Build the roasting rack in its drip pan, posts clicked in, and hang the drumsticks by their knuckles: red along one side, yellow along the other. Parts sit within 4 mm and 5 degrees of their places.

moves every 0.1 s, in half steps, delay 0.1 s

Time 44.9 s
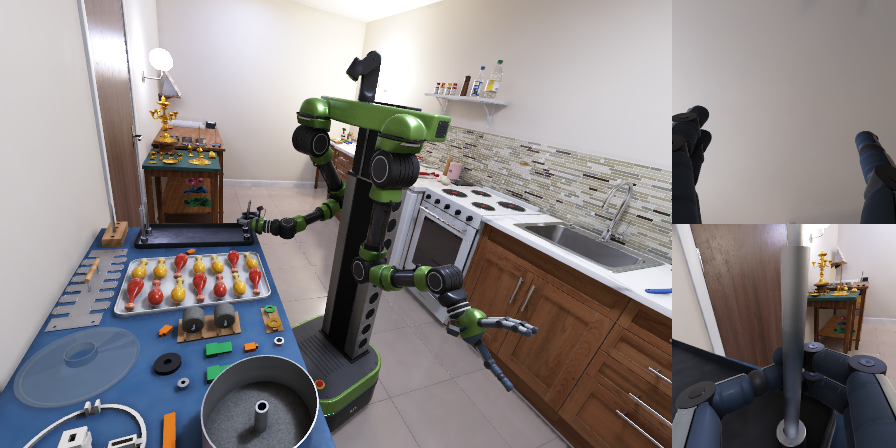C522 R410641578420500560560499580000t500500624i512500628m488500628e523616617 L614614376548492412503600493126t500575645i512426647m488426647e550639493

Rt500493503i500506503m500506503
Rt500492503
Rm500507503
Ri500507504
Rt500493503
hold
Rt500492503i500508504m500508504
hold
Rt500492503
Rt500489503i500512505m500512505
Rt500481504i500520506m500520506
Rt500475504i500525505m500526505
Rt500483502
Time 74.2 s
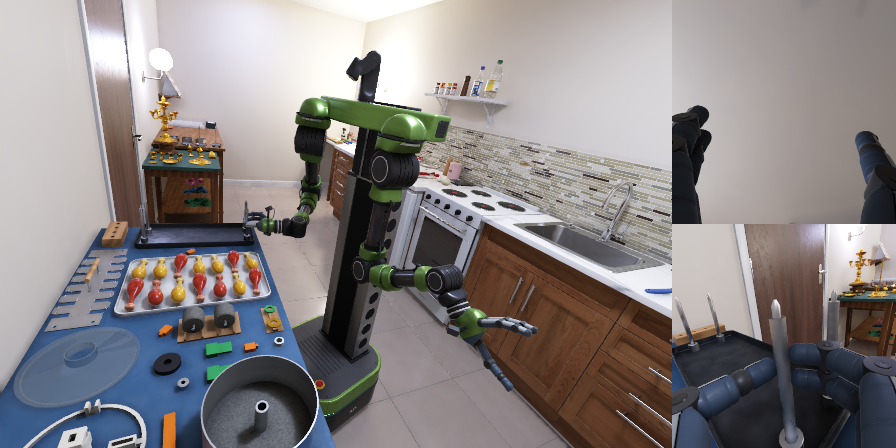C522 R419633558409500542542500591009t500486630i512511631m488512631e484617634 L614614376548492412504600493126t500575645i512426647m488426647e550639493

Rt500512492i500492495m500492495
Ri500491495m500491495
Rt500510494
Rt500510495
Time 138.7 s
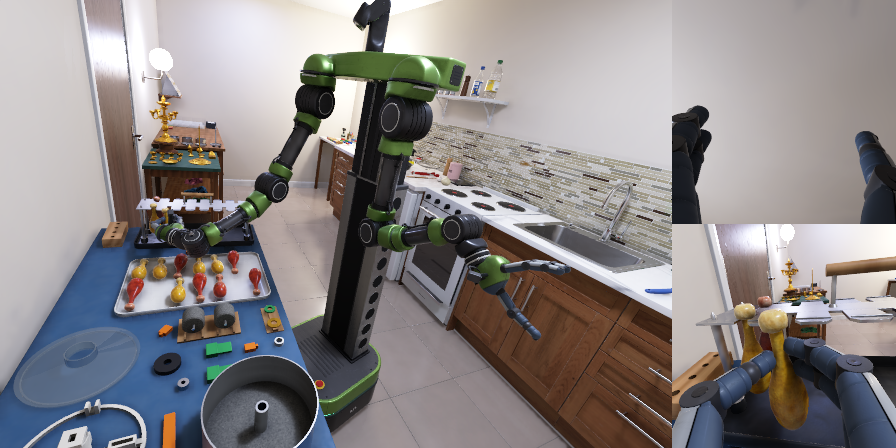C522 R355630520450500587587500550009t500485644i512507646m488514646e449589538 L614576375548492412504600493126t500575645i512426647m488426647e550602493

R514500501490500497500
R528500498482500497500
R546500495468500492500
R561500494461498489500
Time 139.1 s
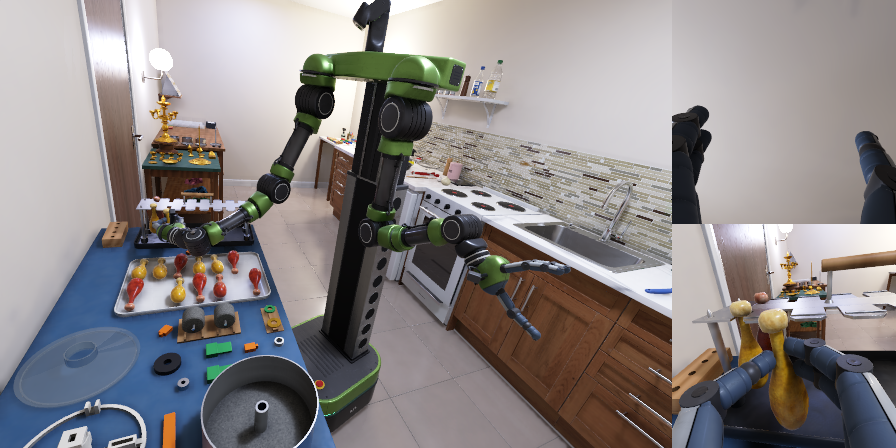C522 R358630519450506586587501550009t500485644i512507646m488514646e450591540 L614576375548492412504600493126t500575645i512426647m488426647e550602493

R573498495455498487500
R578496495453498487500t500519492m500481492
R582494496453498485500
R584492496453498485500
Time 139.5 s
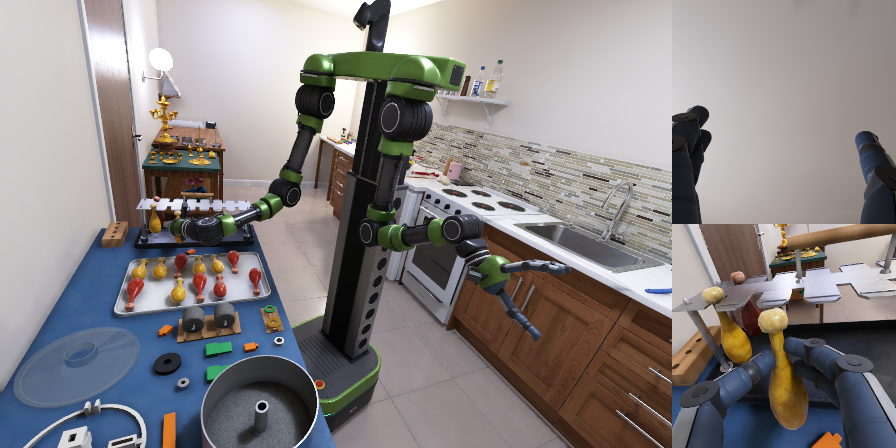C522 R369631518450530582586508550009t500485644i512507646m488514646e460596548 L614576375548492412504600493126t500575645i512426647m488426647e550602493

R586492496453496485500
R588492496453496483500
R589492494453496483500
R589492494453496481500
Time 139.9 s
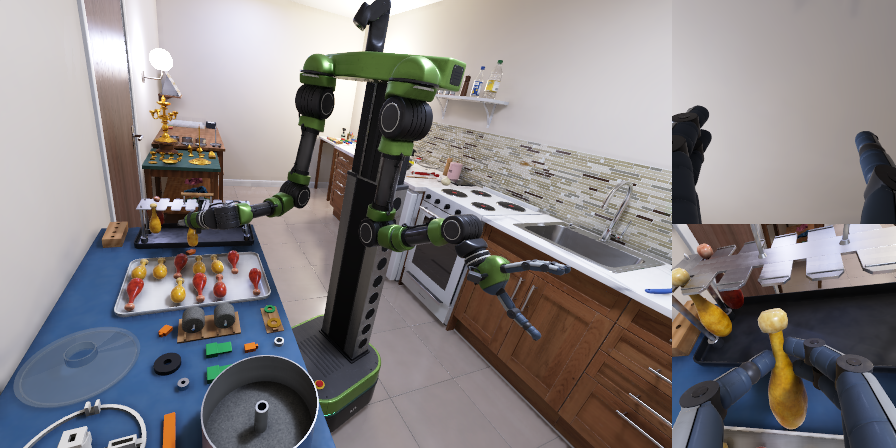C522 R382630517452554569586513549009t500485644i512507646m488514646e470600559 L614576375548492412504600493126t500575645i512426647m488426647e550602493

R589492494453496481500
R590494496453494481500
R590496496453494481500
R590496498453494479500
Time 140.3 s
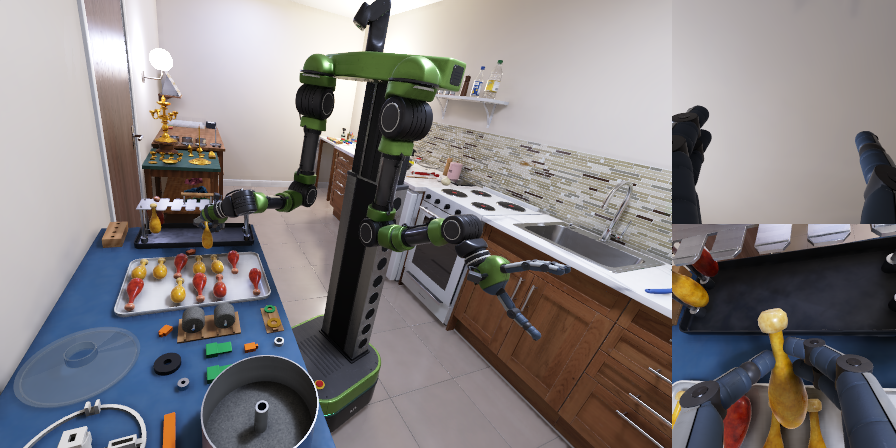C522 R397630515457575551586517548009t500485644i512507646m488514646e477601569 L614576375548492412504600493126t500575645i512426647m488426647e550602493

R590496498453496479500
R590496498453496479500
R590500498453496477500
R588502498455496477500
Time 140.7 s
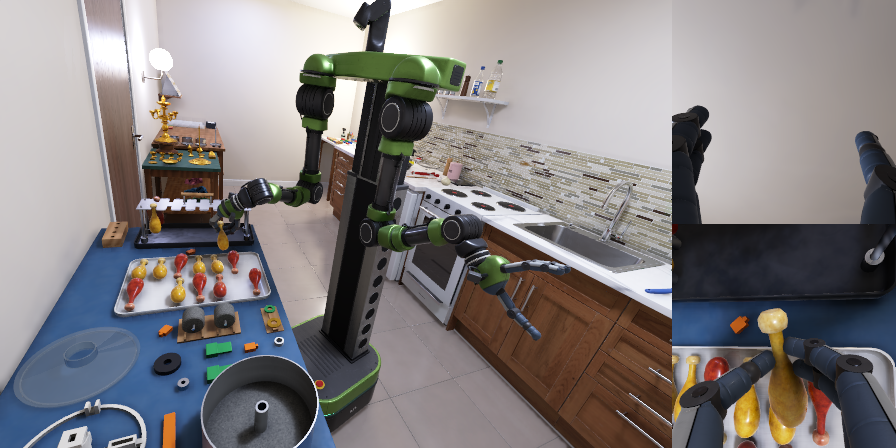C522 R411630514465589528587519546009t500485644i512507646m488514646e483601581 L614576375548492412504600493126t500575645i512426647m488426647e550602493

R586506498456494475500
R584510498456494475500
R578516497456494475500
R572524497457496477500
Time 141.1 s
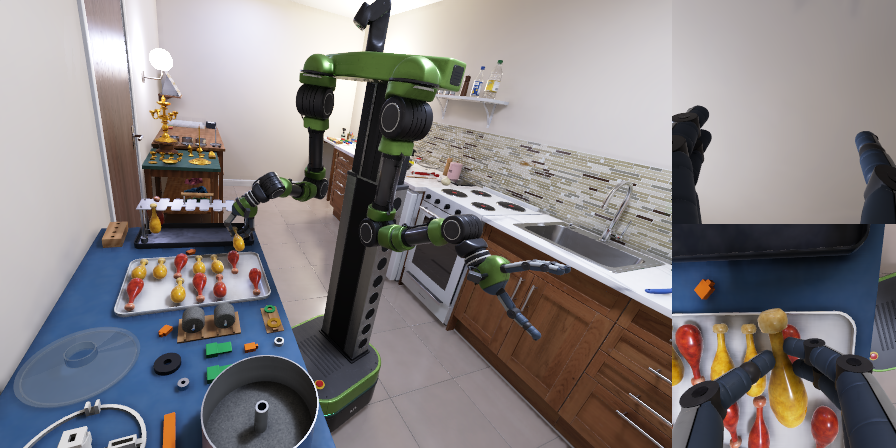C522 R425632513477597504588519544009t500485644i512507646m488514646e488599593 L614576375548492412504600493126t500575645i512426647m488426647e550602493

R560536498465496480500
R546546499473498484500
R528552500
R514552499
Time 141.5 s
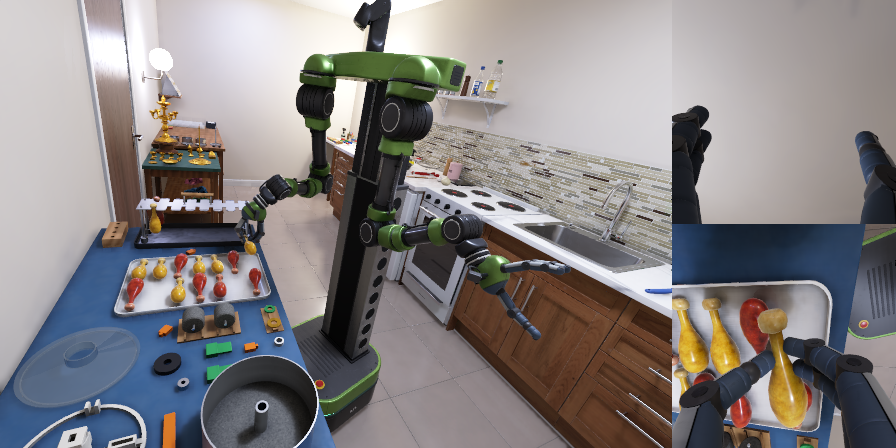C522 R435638512487598486589518542009t500485644i512507646m488514646e494595604 L614576375548492412504600493126t500575645i512426647m488426647e550602493

R504548500496500498500
R500548502
R500546502
R500546502
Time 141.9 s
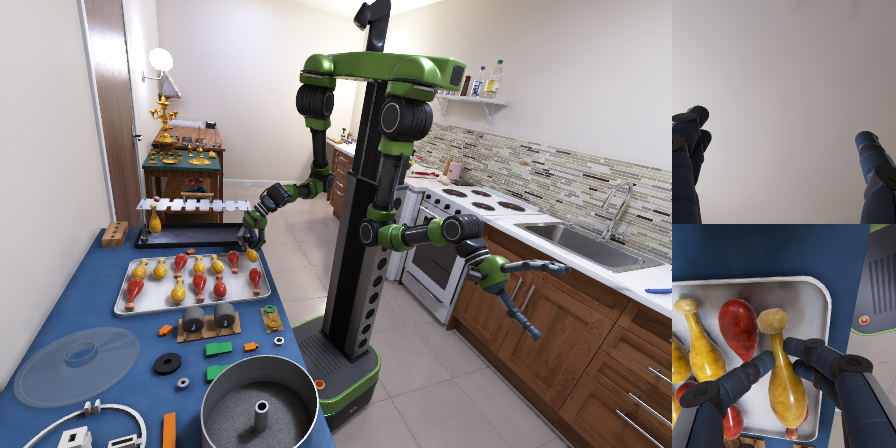C522 R436646511489598483589517542009t500485644i512507646m488514646e495594606 L614576375548492412504600493126t500575645i512426647m488426647e550602493

R502546502
R500542502
R500530502
R500516500
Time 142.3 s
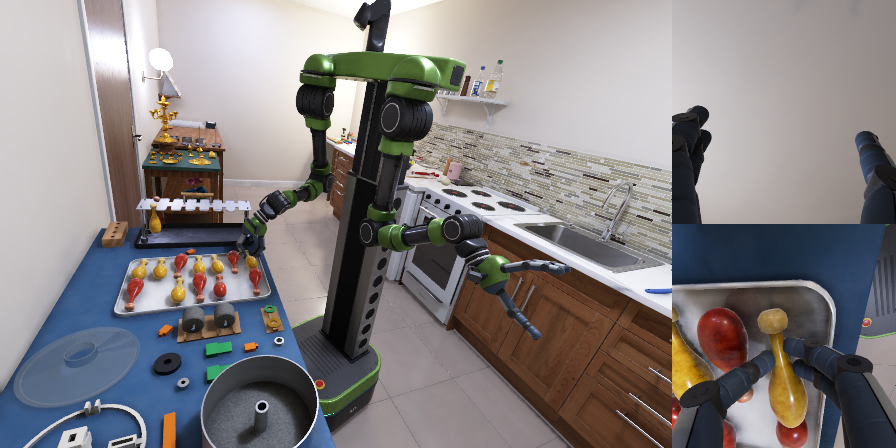C522 R436653512489598483589517542009t500485644i512507645m488514646e495594606 L614576375548492412504600493126t500575645i512426647m488426647e550602493

hold
hold
Rt500520491i500484493m500481491
hold
Rt500510496i500492497m500490496
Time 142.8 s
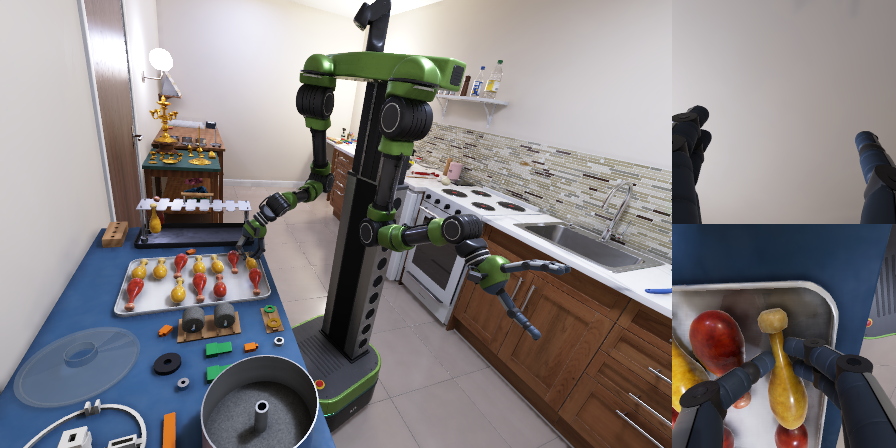C522 R436654511489598483589517542009t500485644i512507646m488514646e495594606 L614576375548492412504600493126t500575645i512426647m488426647e550602493

Rt500499500i500500499m500500501
Rt500498500i500501500m500501500
Rt500498500i500502500m500503500
Rt500497500i500503500m500504500
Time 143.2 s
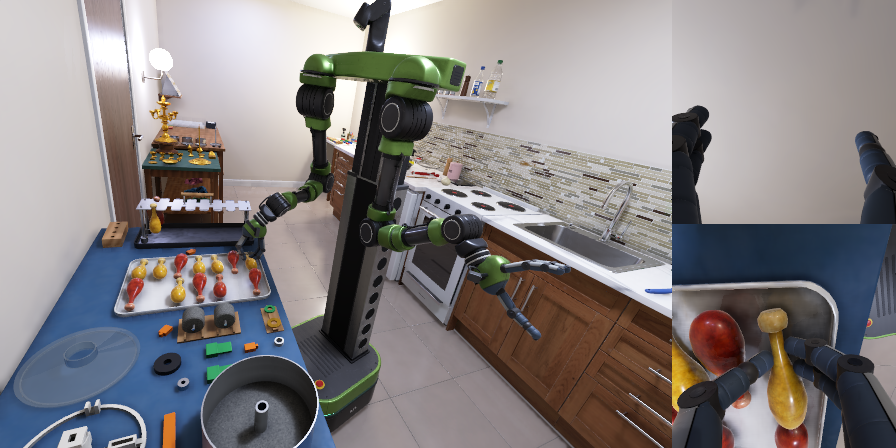C522 R436654511489598483589517542013t500482645i512509646m488515647e495594606 L614576375548492412504600493126t500575645i512426647m488426647e550602493

Rt500496500i500510500m500505500
Rt500496500i500510500
Rt500499500i500508500
Ri500505500
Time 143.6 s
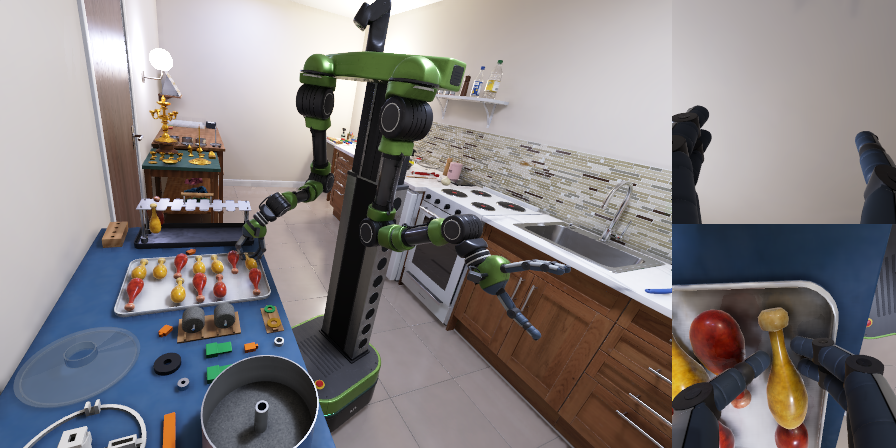C522 R436654511489598483589517542023t500478645i512516646m488520646e495594606 L614576375548492412504600493126t500575645i512426647m488426647e550602493

hold
R500488502
R500468502
R500450502500500498500t500499501
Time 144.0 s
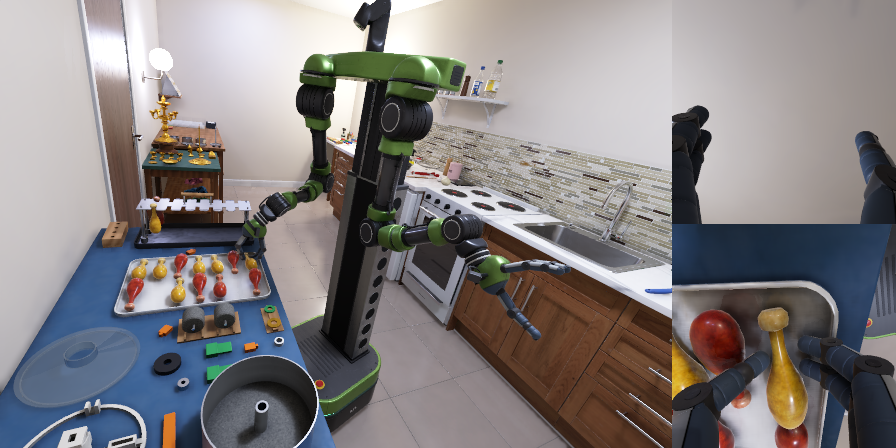C522 R436654511489598483589517542025t500478645i512521646m488521646e495594606 L614576375548492412504600493126t500575645i512426647m488426647e550602493

R502440502502500494500
R500444502505500490500
R500458500507500486500
R498474500507500488500
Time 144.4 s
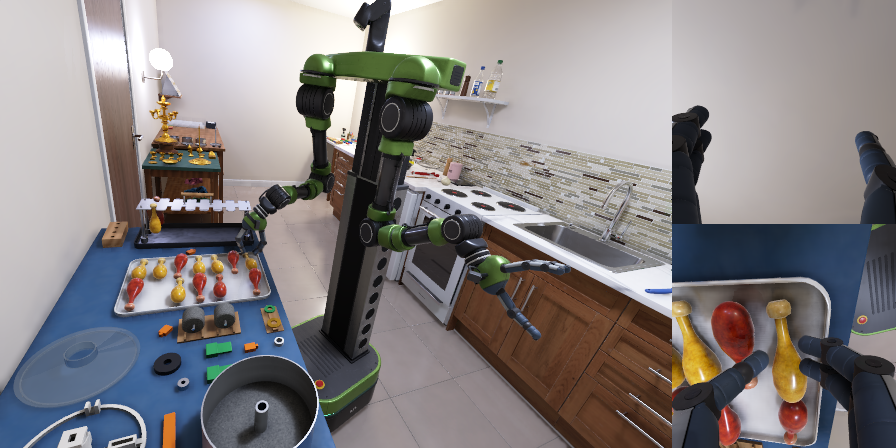C522 R436646512491598484589515542026t500477646i512521646m488521646e495595605 L614576375548492412504600493126t500575645i512426647m488426647e550602493

hold
hold
R500498502500500498500
hold
